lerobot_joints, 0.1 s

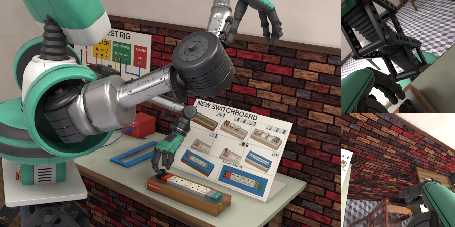R joints 122 37 -70 86 -97 105 -133, 475 -148 606, 0 0 -100, 100 0 0, 96, tips 15 -12 123, 21 106 124, 4 106 125, -13 107 122, -28 104 102. L joints 71 43 -89 72 109 -96 -129, 418 230 78, 0 -2 -100, 92 39 -1, 32, tips 16 -23 124, 24 -70 126, 6 -70 125, -10 -40 66, -21 -39 59. Torso joints 356. Base. Camera -129 -1068 744, 38 87 -31, 92 -38 6
{"right_j1.pos": 121.6, "right_j2.pos": 37.1, "right_j3.pos": -69.8, "right_j4.pos": 86.2, "right_j5.pos": -97.0, "right_j6.pos": 105.3, "right_j7.pos": -132.8, "right_grip.pos": 100, "right_thumb_x.pos": 14.9, "right_thumb_y.pos": -12.0, "right_thumb_z.pos": 123.1, "right_index_x.pos": 21.1, "right_index_y.pos": 105.7, "right_index_z.pos": 124.2, "right_middle_x.pos": 3.9, "right_middle_y.pos": 106.3, "right_middle_z.pos": 125.3, "right_ring_x.pos": -12.5, "right_ring_y.pos": 106.7, "right_ring_z.pos": 121.6, "right_little_x.pos": -28.1, "right_little_y.pos": 104.4, "right_little_z.pos": 102.2, "left_j1.pos": 70.7, "left_j2.pos": 42.6, "left_j3.pos": -88.8, "left_j4.pos": 72.2, "left_j5.pos": 109.2, "left_j6.pos": -95.5, "left_j7.pos": -129.1, "left_grip.pos": 33, "left_thumb_x.pos": 15.6, "left_thumb_y.pos": -23.2, "left_thumb_z.pos": 124.1, "left_index_x.pos": 24.1, "left_index_y.pos": -69.9, "left_index_z.pos": 125.5, "left_middle_x.pos": 6.5, "left_middle_y.pos": -70.3, "left_middle_z.pos": 125.5, "left_ring_x.pos": -9.8, "left_ring_y.pos": -40.3, "left_ring_z.pos": 65.8, "left_little_x.pos": -21.3, "left_little_y.pos": -39.5, "left_little_z.pos": 58.5, "t1.pos": 355.6, "forward.pos": 0.0, "left.pos": 0.0, "turn_left.pos": 0.0}

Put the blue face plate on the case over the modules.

{"right_j1.pos": 121.6, "right_j2.pos": 37.1, "right_j3.pos": -69.8, "right_j4.pos": 86.2, "right_j5.pos": -97.0, "right_j6.pos": 105.3, "right_j7.pos": -132.8, "right_grip.pos": 100, "right_thumb_x.pos": 14.9, "right_thumb_y.pos": -12.0, "right_thumb_z.pos": 123.1, "right_index_x.pos": 21.1, "right_index_y.pos": 105.6, "right_index_z.pos": 124.3, "right_middle_x.pos": 3.9, "right_middle_y.pos": 106.3, "right_middle_z.pos": 125.3, "right_ring_x.pos": -12.6, "right_ring_y.pos": 106.7, "right_ring_z.pos": 121.6, "right_little_x.pos": -28.2, "right_little_y.pos": 104.3, "right_little_z.pos": 102.2, "left_j1.pos": 71.6, "left_j2.pos": 43.8, "left_j3.pos": -88.0, "left_j4.pos": 74.3, "left_j5.pos": 109.6, "left_j6.pos": -96.8, "left_j7.pos": -127.8, "left_grip.pos": 33, "left_thumb_x.pos": 15.5, "left_thumb_y.pos": -23.3, "left_thumb_z.pos": 124.1, "left_index_x.pos": 24.0, "left_index_y.pos": -70.0, "left_index_z.pos": 125.5, "left_middle_x.pos": 6.5, "left_middle_y.pos": -70.3, "left_middle_z.pos": 125.5, "left_ring_x.pos": -9.8, "left_ring_y.pos": -40.3, "left_ring_z.pos": 66.0, "left_little_x.pos": -21.5, "left_little_y.pos": -39.5, "left_little_z.pos": 59.3, "t1.pos": 355.6, "forward.pos": 0.0, "left.pos": 0.0, "turn_left.pos": 0.0}
